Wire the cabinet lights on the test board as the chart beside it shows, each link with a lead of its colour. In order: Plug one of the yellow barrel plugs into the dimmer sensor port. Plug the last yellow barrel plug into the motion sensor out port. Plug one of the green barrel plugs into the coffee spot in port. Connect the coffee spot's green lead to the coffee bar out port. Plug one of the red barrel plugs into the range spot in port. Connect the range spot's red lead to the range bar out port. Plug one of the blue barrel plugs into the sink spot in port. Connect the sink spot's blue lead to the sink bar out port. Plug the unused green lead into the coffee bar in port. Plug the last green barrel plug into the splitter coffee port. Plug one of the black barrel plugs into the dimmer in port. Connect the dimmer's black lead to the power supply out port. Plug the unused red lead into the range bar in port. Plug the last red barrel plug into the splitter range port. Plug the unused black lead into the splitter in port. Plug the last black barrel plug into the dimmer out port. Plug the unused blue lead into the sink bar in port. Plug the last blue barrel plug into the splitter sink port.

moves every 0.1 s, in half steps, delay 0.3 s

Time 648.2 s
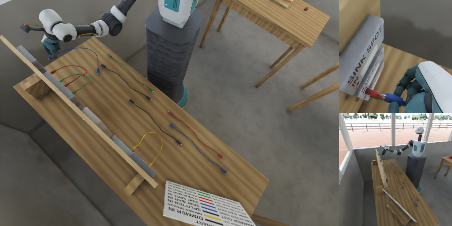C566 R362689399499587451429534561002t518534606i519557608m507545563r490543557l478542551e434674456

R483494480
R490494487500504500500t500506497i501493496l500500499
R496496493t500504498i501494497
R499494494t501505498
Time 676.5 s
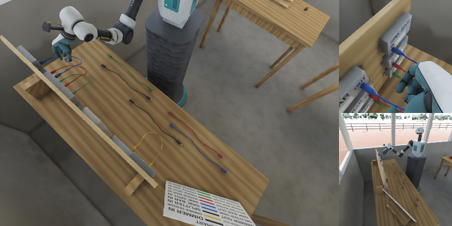C566 R391674387499582443411525538013t517527606i517567608m507544574r490540566l479540559e453683448

R539538537492476510500
R527526526494482506500
R517516516495488503500
R509504506
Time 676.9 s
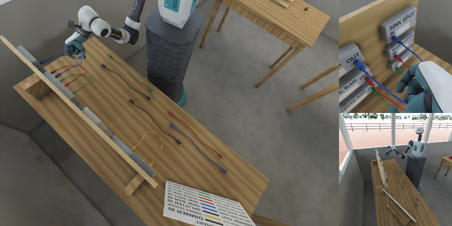C566 R400682395505579438403519517013t517527606i517567608m507544574r490540566l479540559e459697464

R505500501
hold
hold
hold
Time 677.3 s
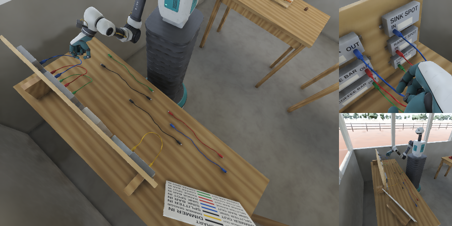C566 R402685398507577437402518511013t517527606i517567608m507544574r490540566l479540559e460700470

B498505504
B496515511
R507494500501500502500 B493526518
B490535524
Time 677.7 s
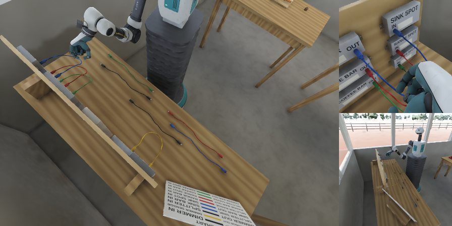C566 R402685397507577437402518511013t517527606i517567608m507544574r490540566l479540559e461700469

B487543530
B485548534
B484551536
B483551537
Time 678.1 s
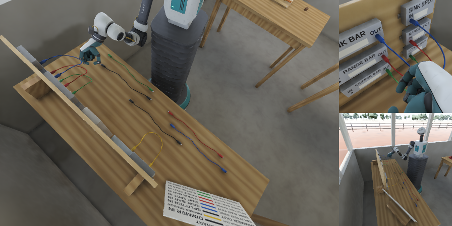C566 R424685386511578438402517504013t517527606i517567608m507544574r490540566l479540559e478700461

B484550536
B485546533
B487540529
B490533524
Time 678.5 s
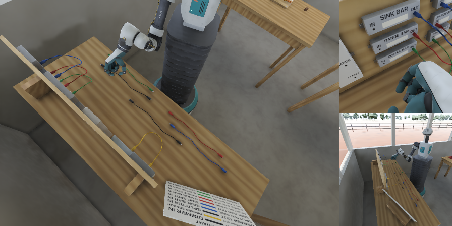C566 R459685372518578440402517493013t517527606i517567608m507544574r490540566l479540559e502700454

B493525518
B496514510
hold
hold
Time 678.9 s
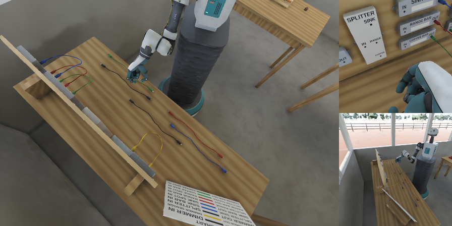C566 R484685365522578441402517486013t517527606i517567608m507544574r490540566l479540559e520700450

hold
hold
hold
hold
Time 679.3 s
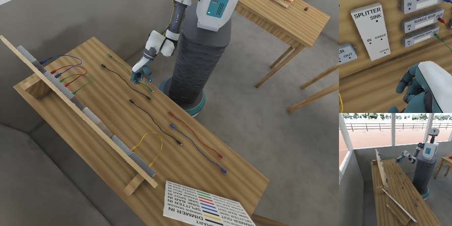C566 R484685365523578441403518485013t517527606i517567608m507544574r490540566l479540559e521700450

hold
hold
hold
R502506508501496502500
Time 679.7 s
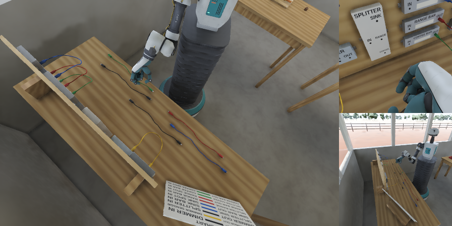C566 R485685364523578441403517485013t517527606i517567608m507544574r490540566l479540559e522700449

R506516515501492502500
R508532527503486503500
R507548540504478507500
R508564550505472509500
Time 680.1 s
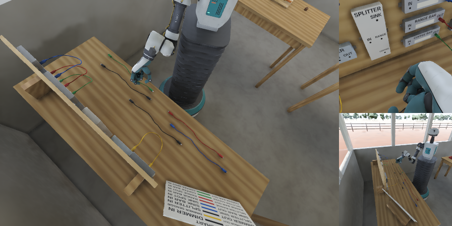C566 R485687366524578442403517482013t517527606i517567608m507544574r490540566l479540559e521701452

R510574555507470510500
R511578559507468510500
R512576557505468509500
R512578557503468510500
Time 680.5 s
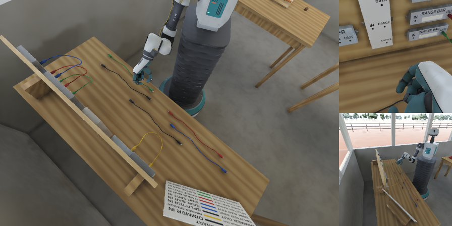C566 R486701376529582451407512465013t517527606i517567608m507544574r490540566l479540559e515706471

R512576557503470512500
R510578557503470512500
R511576553503470512500
R510570549501472510500
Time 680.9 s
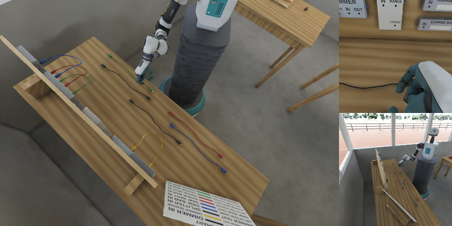C566 R488719389533586461417506444013t517527606i517567608m507544574r490540566l479540559e508705496

R508558541500476508500
R507542531502482506500
R505526517501490504500
R504512507
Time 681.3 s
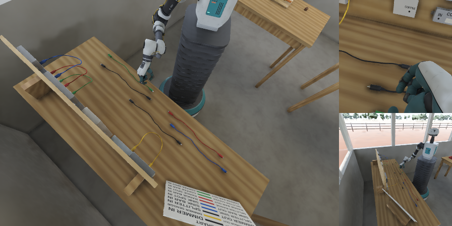C566 R490734400534589469431501428013t517527606i517567608m507544574r490540566l479540559e505700512

R502500499501500502500
R501496498
hold
hold
